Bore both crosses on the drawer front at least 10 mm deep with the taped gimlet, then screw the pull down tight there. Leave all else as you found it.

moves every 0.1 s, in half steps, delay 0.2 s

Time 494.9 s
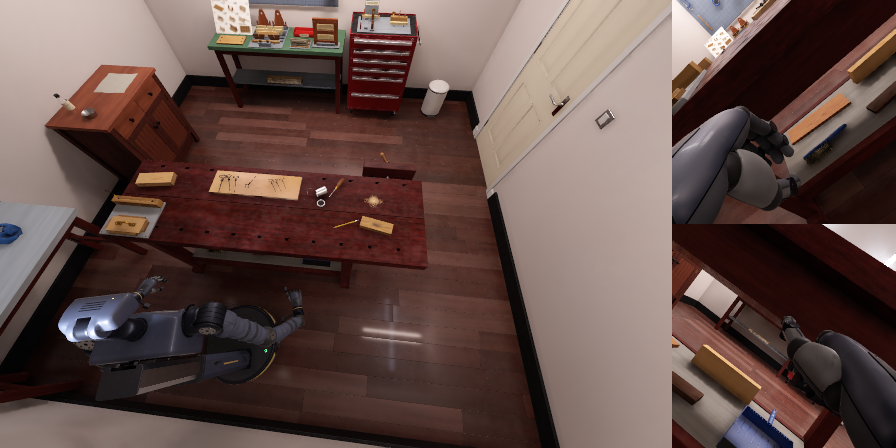C564 R422908328483568571484427566000t554600578i523547556m505545553r488542547l471544550e408825253 L232857325506597525478526406021t515471624i521435625m504435625r488435622l472433609e241824215

R500542500e501540503 L500540500e500540500
R500540500e501540498 L500538500e500540500
R500540500e501540498 L500540500e500540500
R500542500e499542502 L498542499e500540500
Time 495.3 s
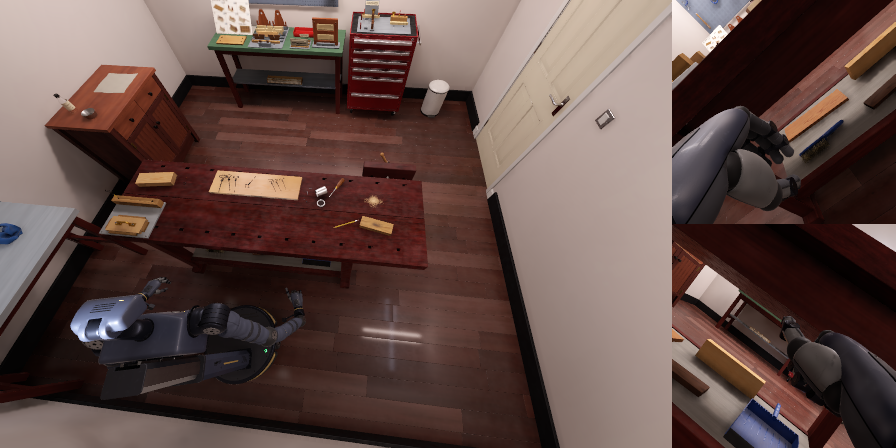C564 R422917328483568571484427566000t554600578i523547556m505545553r488542547l471544550e408834253 L232866325506597525478526406021t515471624i521435625m504435625r488435622l472433609e241832215

R500542500e499542502 L500542500e500542500
R500540500e501542498 L500540500e500542500
R498538499e501540496 L500538500e499542502
R500540500e500540500 L500540500e500540500
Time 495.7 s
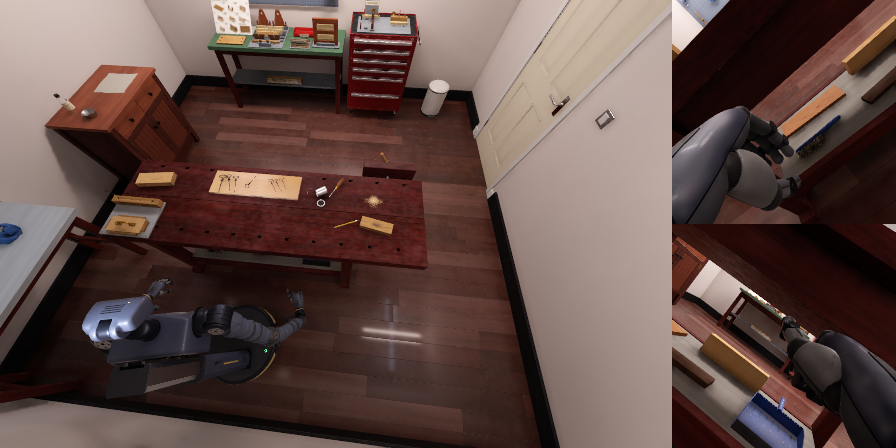C564 R422926328483568571484427566000t554600578i523547556m505545553r488542547l471544550e408843254 L232875325506597525478526406021t515471624i521435625m504435625r488435622l472433609e241841215

R500540500e501540498 L500540500e500540500
R500540500e500542500 L500542500e500542500
R500540500e500542500 L500540500e500540500
R500540500e500540500 L500540500e500540500
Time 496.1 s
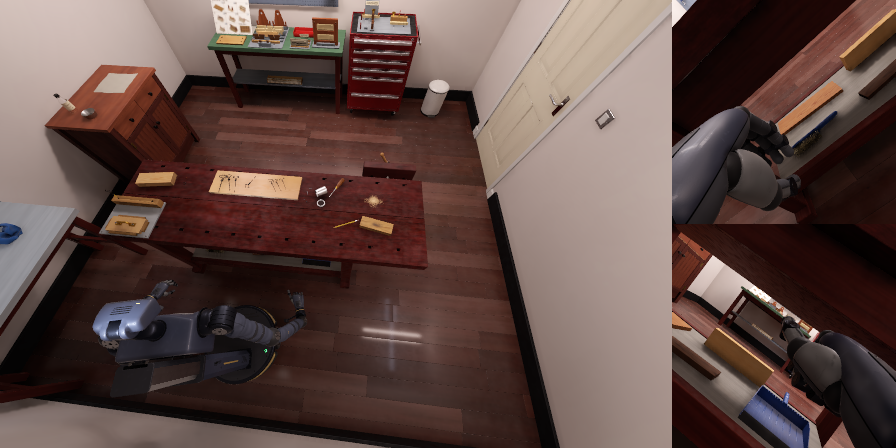C564 R422934328483568571484427566000t554600578i523547556m505545553r488542547l471544550e408852253 L232884325506597525478526406021t515471624i521435625m504435625r488435622l472433609e241850215

R500540500e502540501 L500540500e500540500
R500538500e501540498 L500538500e500540500
R500534500e501536491 L500534500e497540501
R500528500e504534481 L500526500e497540501
